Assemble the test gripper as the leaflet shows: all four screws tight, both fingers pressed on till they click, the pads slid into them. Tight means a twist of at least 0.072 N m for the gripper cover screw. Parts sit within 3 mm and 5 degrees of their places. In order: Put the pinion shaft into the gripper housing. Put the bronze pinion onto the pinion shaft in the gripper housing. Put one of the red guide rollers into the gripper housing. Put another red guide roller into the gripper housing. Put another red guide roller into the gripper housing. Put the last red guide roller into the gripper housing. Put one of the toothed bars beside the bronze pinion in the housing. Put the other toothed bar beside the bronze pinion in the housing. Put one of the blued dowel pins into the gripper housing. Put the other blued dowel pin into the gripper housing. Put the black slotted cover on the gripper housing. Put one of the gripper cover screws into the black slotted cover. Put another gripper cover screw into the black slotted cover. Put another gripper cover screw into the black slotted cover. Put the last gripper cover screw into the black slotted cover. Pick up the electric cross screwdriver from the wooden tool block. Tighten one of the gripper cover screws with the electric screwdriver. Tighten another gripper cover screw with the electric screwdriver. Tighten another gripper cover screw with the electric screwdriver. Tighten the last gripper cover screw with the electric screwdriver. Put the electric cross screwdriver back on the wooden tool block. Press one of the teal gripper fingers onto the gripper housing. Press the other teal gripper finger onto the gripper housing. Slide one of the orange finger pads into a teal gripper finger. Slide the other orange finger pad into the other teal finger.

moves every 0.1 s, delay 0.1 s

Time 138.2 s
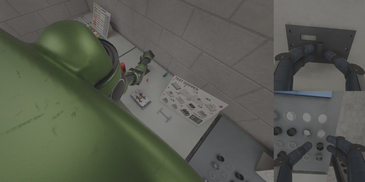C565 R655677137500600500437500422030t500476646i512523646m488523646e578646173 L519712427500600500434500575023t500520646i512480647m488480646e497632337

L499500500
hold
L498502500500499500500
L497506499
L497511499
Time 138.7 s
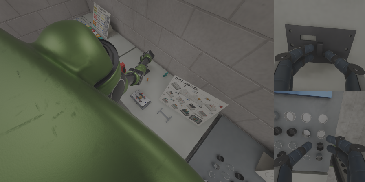C565 R655677137500600500437500422030t500476646i512523646m488523646e578646173 L519712427500600500434500575023t500520646i512480647m488480646e497631338

L498513499
L499511499
hold
hold
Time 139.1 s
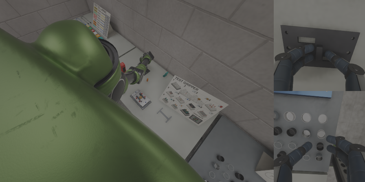C565 R655677137500600500437500422030t500476646i512523646m488523646e578646173 L518716427500600500433500575023t500520646i512480647m488480646e498630339

hold
Lt500495500i500506500m500505500
hold
Lt500495500
Lt500495500i500506500m500505500
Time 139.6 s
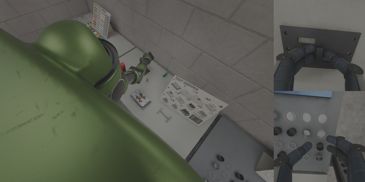C565 R655677137500600500437500422030t500476646i512523646m488523646e578646173 L518716427500600500433500575015t500517646i512485647m488484647e498630339

Lt500495500i500506500m500505500
Lt500499500i500501500m500505500
Lt500495498i500505498m500503499
Lt500486493i500511495m500509496
Lt500478488i500517492m500515492
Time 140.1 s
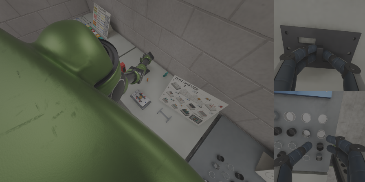C565 R655677138500600500437500422030t500476646i512523646m488523646e578646174 L518716427500600500433500575010t500514646i512487647m488487647e498630339

Lt500477488i500518492m500517492
Li500518492
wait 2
L499491499
L498481498
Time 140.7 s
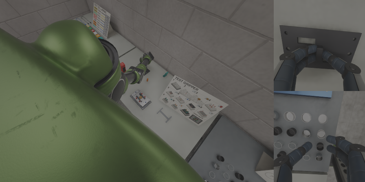C565 R655677137500600500437500422030t500476646i512523646m488523646e578646173 L518717426500600500433500575008t500513645i512488646m488488646e498630339

L498466490
L498456479
L499455463
L498460451
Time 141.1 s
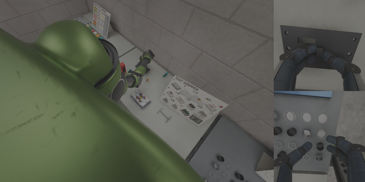C565 R655677137500600500437500422030t500476646i512523646m488523646e578646173 L518705422500600500433500575008t500513645i512488646m488488646e494639328

L498470441
L498478436
L497485434
L497490433
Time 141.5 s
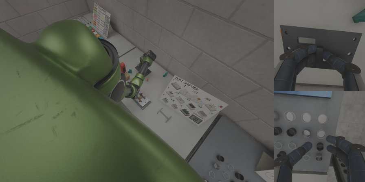C565 R655677137500600500437500422030t500476646i512523646m488523646e578646173 L518694402500600501434500575008t500513645i512488646m488488646e489649310

L497493433
L497496432
L497498432
L497499432
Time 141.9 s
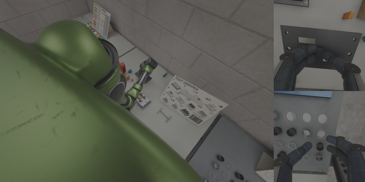C565 R655677138500600500437500422030t500476646i512523646m488523646e578646174 L517692378500600501434500575008t500513645i512488646m488488646e481654292

L497501432
L497502432
L497505433499501500500
L497507436
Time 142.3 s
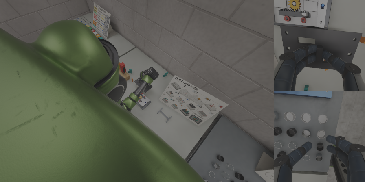C565 R655677138500600500437500422030t500476646i512523646m488523646e578646174 L516692354500600501434499575008t500513645i512488646m488488646e469655277

L497511448
L498513462
L498510479
L499506491
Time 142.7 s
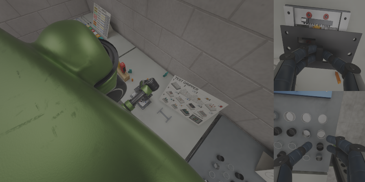C565 R655677138500600500437500422030t500476646i512523646m488523646e578646174 L516696337500600501434499575008t500513645i512488646m488488646e460653271

hold
L499500500499500500500
hold
Lt500479490m500517492
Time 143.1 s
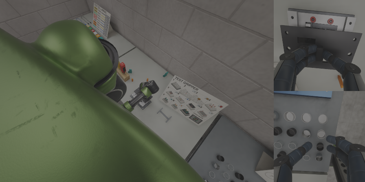C565 R655677138500600500437500422030t500476646i512523646m488523646e578646174 L516696335500600500434500575008t500513645i512488646m488488646e459653271

L498500500
L495501497
L491501494499500499500
L488501491
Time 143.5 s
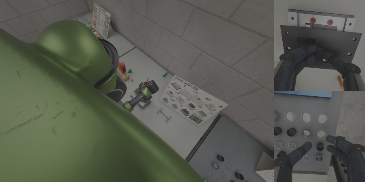C565 R655677138500600500437500422030t500476646i512523646m488523646e578646174 L515697335500600499434500575008t500513645i512488646m488488646e459653271

L487501491499499499500
L487502491
L489502492
L492501494499500499500
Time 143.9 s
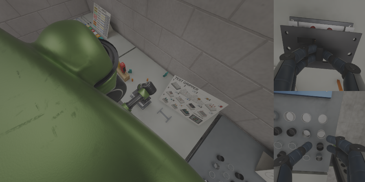C565 R655677138500600500437500422030t500476646i512523646m488523646e578646174 L511697331501600498434502575008t500513645i512488646m488488646e454652267

hold
L498503500
L499506500500500500500
L499508500
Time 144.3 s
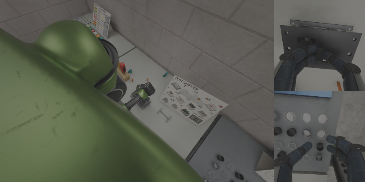C565 R655677138500600500437500422030t500476646i512523646m488523646e578646174 L510698330502600498434503575008t500513645i512488646m488488646e454651266

L499508500
L499508500
L498508500
L498508500
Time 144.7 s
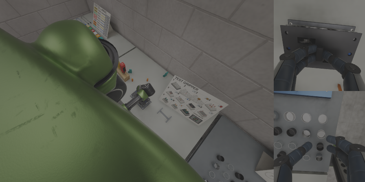C565 R655677138500600500437500422030t500476646i512523646m488523646e578646174 L510702330501600498434502575008t500513645i512488646m488488646e453651266

L499508500
L499505500
hold
hold
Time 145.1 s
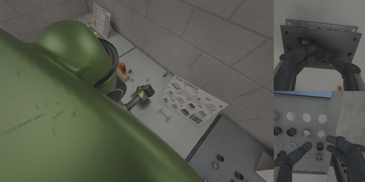C565 R655677138500600500437500422030t500476646i512523646m488523646e578646174 L510704330501600498434503575008t500513645i512488646m488488646e453651265

hold
Lt500489495i500510496m500509496
Lt500499500i500501500m500501500
Lt500502500i500499500m500499500
Lt500503500i500497500m500497500
Lt500503500i500497500m500497500
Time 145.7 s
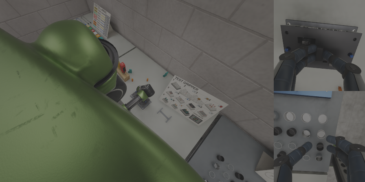C565 R655677138500600500437500422030t500476646i512523646m488523646e578646174 L510704330501600498434502575013t500516645i512485647m488485646e453651266

hold
Li500498500
Lt500501500
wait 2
L499494501
L499487501
L499482501i500499500m500499500
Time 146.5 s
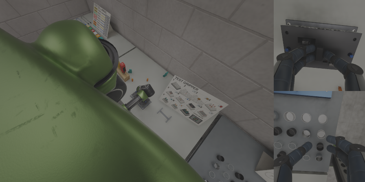C565 R655677138500600500437500422030t500476646i512523646m488523646e578646174 L510703330501600498434502575017t500517645i512483647m488483647e453651266

L499482500t500501500
L499487500
hold
Lt500501501
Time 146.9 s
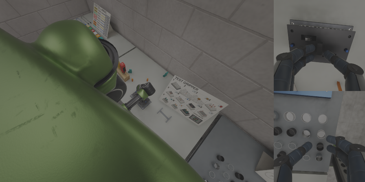C565 R655677138500600500437500422030t500476646i512523646m488523646e578646174 L510697330501600498434502575019t500518645i512482647m488483647e454651266

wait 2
Lt500503501i500497501m500497501
Lt500516504i500484504m500483504
Lt500536504i500464504m500468504
Lt500548500i500456500m500453500
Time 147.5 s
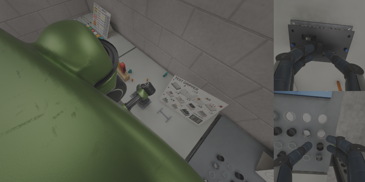C565 R655677138500600500437500422030t500476646i512523646m488523646e578646174 L510697330501600498434503575036t500527648i512474650m488474649e454651266

Lt500538497i500459496m500462497
Lt500525495i500474495m500473496
Lm500486497
Lm500493498
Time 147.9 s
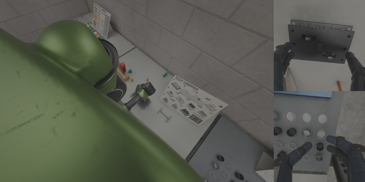C565 R655677138500600500437500422030t500476646i512523646m488523646e578646174 L510697330501600498434502575125t500572647i512429648m488430648e454651266

hold
L498495503500499500500t500492500i500508500m500508500
L497487508501497501500t500488500i500511500m500512500
L494483519501493501500i500511499
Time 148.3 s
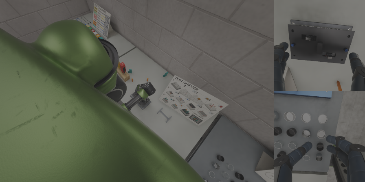C565 R655677138500600500437500422030t500476646i512523646m488523646e578646174 L510696331501600498433502574123t500571646i512431647m488431647e455652266

L489484533502489502500t500490499i500510499m500510499
L482490544502485502500t500490499i500511499m500510499
L475497549503482503500t500489500i500512500m500511500
L467504547503480504500t500489500i500513500m500512500
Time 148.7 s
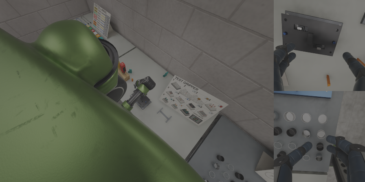C565 R655677138500600500437500422030t500476646i512523646m488523646e578646174 L506691343499600500423500564095t500557646i512445646m488445647e464654271

L461510541503479505500t500488497i500513495m500512497
L455514530503479505500t500489494i500512491m500512493
L449517519503479505500t500488488i500514485m500513487
L446520507503480505500t500487486i500512488m500512486
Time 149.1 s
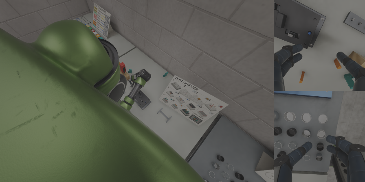C565 R655677138500600500437500422030t500476646i512523646m488523646e578646174 L492695356494600502410494543065t500543642i512462640m488460642e469654274

L444523497502480505500t500488490i500511493m500511491
L447526489502481505500t500489495i500510498m500510496
L450530483501482505500t500490498i500513499m500510499
L459531482501485504500t500488499m500513499
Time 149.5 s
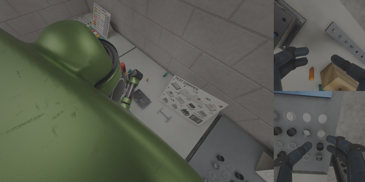C565 R655677138500600500437500422030t500476646i512523646m488523646e578646174 L476701356489599502403489522040t500530630i512474631m488472631e469654270

L472530486501489503500t500497498i500502499m500502499
L484524491501493502500t500492496i500504498m500506498
Lt500498500i500500501m500501500
L497505499t500494498i500505499m500505499
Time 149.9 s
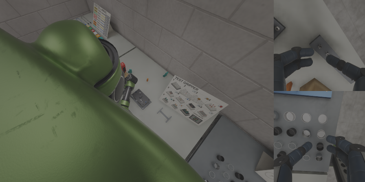C565 R655677138500600500437500422030t500476646i512523646m488523646e578646174 L465712351485599501401485507023t500521628i512482630m488480630e469653266

Lt500500502i500502501m500502501
Lt500498499i500502499m500502499
Lt500494497i500505498m500505498
Lt500499500i500501500m500501500
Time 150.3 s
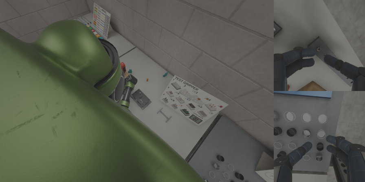C565 R655677138500600500437500422030t500476646i512523646m488523646e578646174 L464713351485599501401484506015t500517628i512485630m488484630e469653266

Lt500497499i500503499m500503499
Lt500503503i500497502m500498502
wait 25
L499505500
L499509500
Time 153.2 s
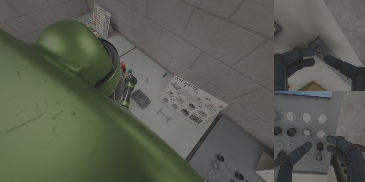C565 R655677138500600500437500422030t500476646i512523646m488523646e578646174 L464713351485599501401484506015t500516629i512485631m488485631e469653266

L499512500499500500500
L499511500
hold
L499504500
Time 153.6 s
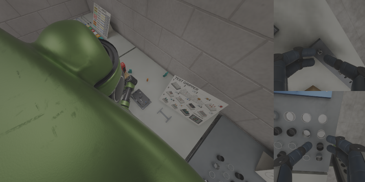C565 R655677138500600500437500422030t500476646i512523646m488523646e578646174 L464717351484599500401484506015t500516629i512485631m488485631e470653266

hold
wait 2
Lt500495500i500505500m500505500
hold
Li500505500m500505500
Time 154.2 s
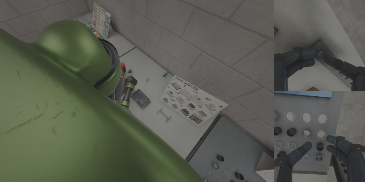C565 R655677138500600500437500422030t500476646i512523646m488523646e578646174 L464718351484599501401484506011t500514629i512486631m488486631e470653266

Lt500495500i500505500m500505500
Lt500495500i500505500m500505500
Li500505500m500505500
Lt500499500i500501500m500501500
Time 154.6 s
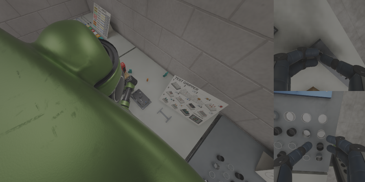C565 R655677138500600500437500422030t500476646i512523646m488523646e578646174 L464718351484599501401484506000t500509629i512492631m488492631e470653266

Lt500498498i500502498m500501499
hold
Lt500497498i500504498m500502499
hold
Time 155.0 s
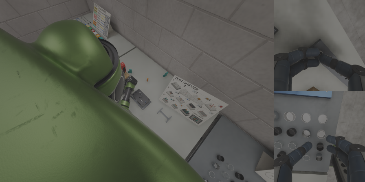C565 R655677138500600500437500422030t500476646i512523646m488523646e578646174 L464718351484599500401484506000t500508629i512491631m488494630e470653266

hold
L499498500
L499496500
hold
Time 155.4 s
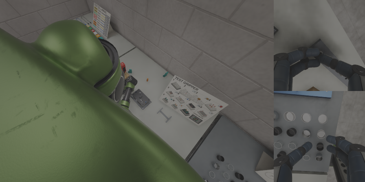C565 R655677138500600500437500422030t500476646i512523646m488523646e578646174 L464717351484599501401484506000t500508629i512492631m488495630e470653266

hold
hold
L498496500
L499492500
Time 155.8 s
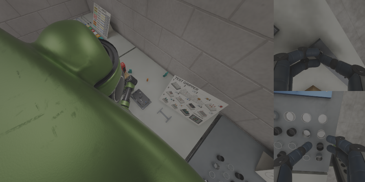C565 R655677138500600500437500422030t500476646i512523646m488523646e578646174 L464716351484599500401484506000t500508629i512492631m488495630e470653266

L500489501500501500500
L503488502500503500500
L508487504500505500500
L513485506499507500500
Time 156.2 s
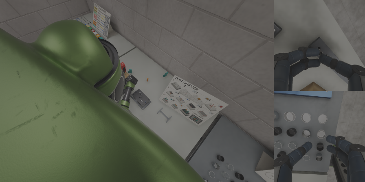C565 R655677138500600500437500422030t500476646i512523646m488523646e578646174 L464713351484599501402484508000t500508629i512492631m488495630e469653266

L520485507499509500500
L525485506499511500500
L530485503499513499500
L532486499498514499500
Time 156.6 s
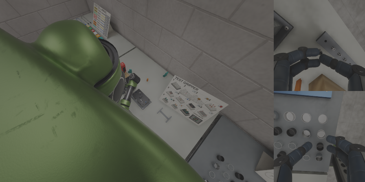C565 R655677138500600500437500422030t500476646i512523646m488523646e578646174 L471708353484599502403484518000t500508629i512492631m488495630e468654268

L533487494498515499500
L531488488498515500500t500497499i500505497
L528490482499515500500
L525492479499514499500
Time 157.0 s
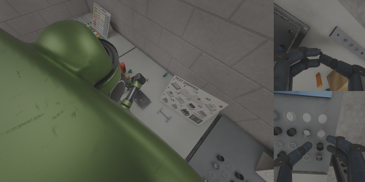C565 R655677138500600500437500422030t500476646i512523646m488523646e578646174 L484702350484599503409484537000t500508629i512492631m488495630e465653268

L520495477499513499500
L516499477498511499500
L510504481498509500500
L506508486499507500500
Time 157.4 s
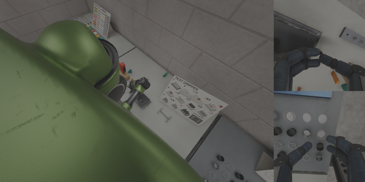C565 R655677138500600500437500422030t500476646i512523646m488523646e578646174 L491701343485599504415485550000t500508629i512492631m488495630e461653266

L503507492t500498499
hold
L499502499499500499500
Li500504498
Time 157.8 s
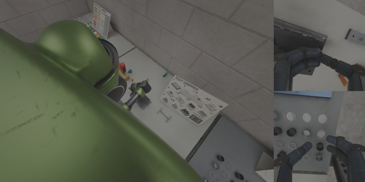C565 R655677138500600500437500422030t500476646i512523646m488523646e578646174 L493703340485599504418485555000t500508630i512492631m488495630e458652264

hold
hold
L499500500502500500500
L498500499503500500500
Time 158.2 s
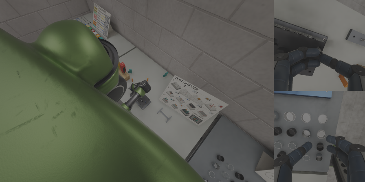C565 R655677138500600500437500422030t500476646i512523646m488523646e578646174 L493703340485599504418486555000t500508630i512492631m488495630e458652264

L498500498504500500500
L498500498504500500500
L498500499504500500500
L498500499503500500500
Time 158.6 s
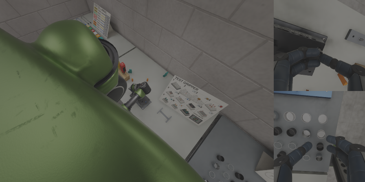C565 R655677138500600500437500422030t500476646i512523646m488523646e578646174 L493703339485598509418483555000t500508630i512492631m488495630e455651263

L498500499502500500500
hold
L499500500
hold
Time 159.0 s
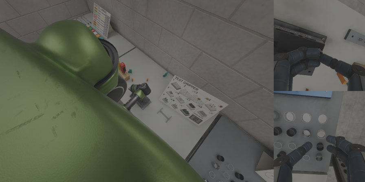C565 R655677138500600500437500422030t500476646i512523646m488523646e578646174 L493703339485598511418482554000t500508630i512492631m488495630e454651263

hold
L499503500
L499505500
L499507500
L499506501
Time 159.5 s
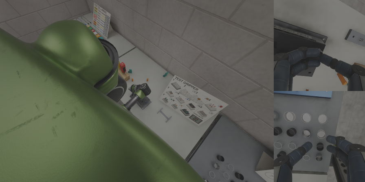C565 R655677138500600500437500422030t500476646i512523646m488523646e578646174 L493704339485598511418482554000t500508630i512492631m488495630e454651263

L499506501
L499505500
hold
hold
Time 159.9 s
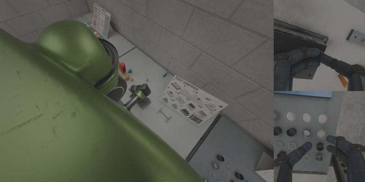C565 R655677138500600500437500422030t500476646i512523646m488523646e578646174 L493706339485598511418482554000t500508630i512492631m488495630e455651263

hold
Lt500498499i500502499
Lt500499500i500501500
Lt500501500i500499500m500499500
Lt500502500i500497500m500497500
Lt500504500i500496500m500496500
Lt500505500i500495500m500494500
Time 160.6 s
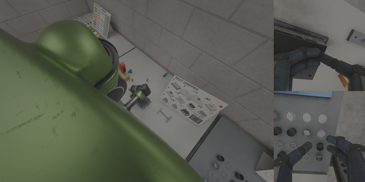C565 R655677138500600500437500422030t500476646i512523646m488523646e578646174 L493707339485598511418482554000t500509630i512492631m488495630e455651263

Lt500506500i500494500m500492501
Li500496500
hold
Lt500501499
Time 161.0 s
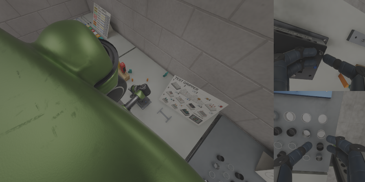C565 R655677138500600500437500422030t500476646i512523646m488523646e578646174 L493707339485598511418482554012t500515630i512486631m488487630e455651263

hold
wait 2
L498493503500499500500m500499500
L496485508500497500500
L488482520500493500500
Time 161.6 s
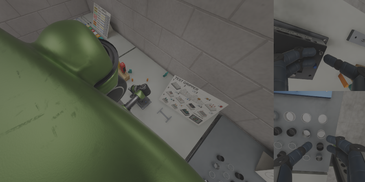C565 R655677138500600500437500422030t500476646i512523646m488523646e578646174 L493706339485598511418482554014t500516629i512485631m488485631e455651263

L479485532500488500500
L466490539500483499500
L456495539500480499500
L447502532499479499500
